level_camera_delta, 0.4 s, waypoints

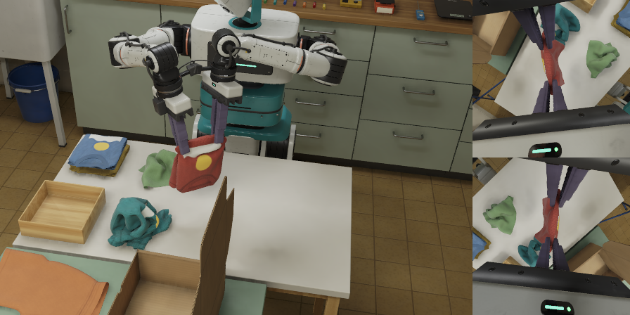R -106 929 1304, 17 99 -2, 51 -10 -86, 8. L -18 930 1358, -6 99 -16, -52 10 84, 8. Base. Camera 1184, 2 59 81, 100 -3 0

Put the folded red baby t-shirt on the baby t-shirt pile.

R500500500500500500499 L499500501500501500496 B500500361
